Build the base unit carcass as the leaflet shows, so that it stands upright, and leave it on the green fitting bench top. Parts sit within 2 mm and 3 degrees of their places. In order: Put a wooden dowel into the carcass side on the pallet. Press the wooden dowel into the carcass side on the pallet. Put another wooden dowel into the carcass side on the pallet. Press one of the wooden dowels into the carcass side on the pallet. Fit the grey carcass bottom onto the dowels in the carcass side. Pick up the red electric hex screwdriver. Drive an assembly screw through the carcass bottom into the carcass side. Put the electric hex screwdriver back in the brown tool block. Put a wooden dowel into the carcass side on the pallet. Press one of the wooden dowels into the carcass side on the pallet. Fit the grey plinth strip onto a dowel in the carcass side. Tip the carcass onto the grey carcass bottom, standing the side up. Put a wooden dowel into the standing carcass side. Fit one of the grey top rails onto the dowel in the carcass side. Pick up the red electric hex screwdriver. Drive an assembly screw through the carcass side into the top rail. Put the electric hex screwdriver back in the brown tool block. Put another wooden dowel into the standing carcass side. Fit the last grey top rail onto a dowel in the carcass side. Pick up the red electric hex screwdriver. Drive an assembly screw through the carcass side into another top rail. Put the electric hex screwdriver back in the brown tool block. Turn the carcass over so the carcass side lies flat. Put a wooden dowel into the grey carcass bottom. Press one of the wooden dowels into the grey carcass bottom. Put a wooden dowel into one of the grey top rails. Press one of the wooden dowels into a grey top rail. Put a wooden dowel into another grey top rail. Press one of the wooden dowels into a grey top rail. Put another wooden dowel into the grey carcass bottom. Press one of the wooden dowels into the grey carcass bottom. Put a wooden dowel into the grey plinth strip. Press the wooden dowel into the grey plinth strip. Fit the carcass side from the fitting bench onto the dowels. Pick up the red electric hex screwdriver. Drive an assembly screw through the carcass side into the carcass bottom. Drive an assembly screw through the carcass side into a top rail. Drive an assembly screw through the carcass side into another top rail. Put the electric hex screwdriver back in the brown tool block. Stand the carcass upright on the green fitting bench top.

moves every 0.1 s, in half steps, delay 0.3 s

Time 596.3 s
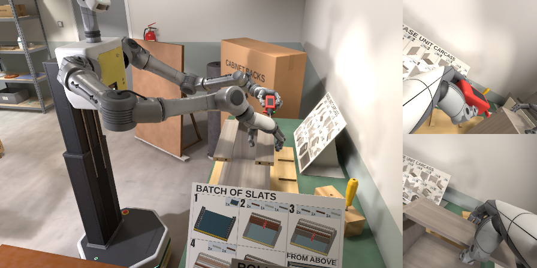C527 R552620475511597524597495478067t512509634i525593635m506592635r489594632e434570443 L574616558484524404401501517035t515473633i526422636m506422636r489435630e477615650

Rt501504500i501500500r500495500
Rt500500501i500499500m500499500r500495500
Rt501520497i499488499m500493499r500497499
Rt504540489i498476495m499487497r500494499
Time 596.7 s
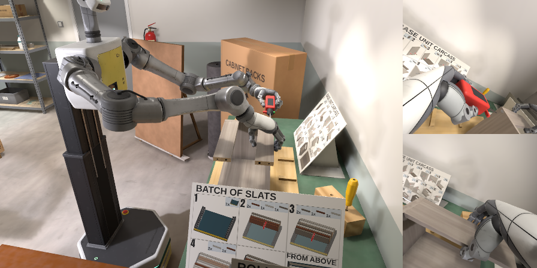C527 R552620475511597524597495478058t513514634i525588636m507589635r489588632e435570443 L574616558484524404401501517035t515473633i526422636m506422636r489435630e477615650

Rt506554479i498468492m500483496r500492499
Rt506552479r500491499
Rt506554478i498466491m500481495
Rt506553478
Rt506553478m499481496
Rt506553478
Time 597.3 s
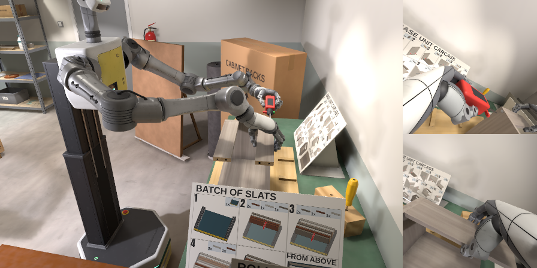C527 R552620475510597524597495478053t513518634i525587635m507587635r489588631e434570443 L574616558484524404401501517035t515473633i526422636m506422636r489435630e477615650

Rt506553478
Rt506553477
Rt506553478
Rt506553478
R497496503t506553478
Rt506554478
Rt506554478
Rt506554478
Rt506554478
Rt506554478 L497496501497500501500
Rt506554478 L497498501493500502500
Rt506554478 L496500500489500502500
Rt506554478 L496502500489500502500
Rt506554478 L496502500489502502500
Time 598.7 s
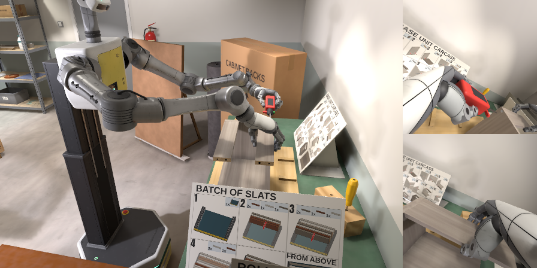C527 R552620475510597524597495478053t513518634i525587635m506587635r489588631e435570443 L574616558483523404401500517035t515473633i526422636m506422636r489435630e477616650

Rt506554478 L494502498489502502500
Rt506554478 L494500498491500501500
Rt506554478 L493498495
Rt506554478 L494496493
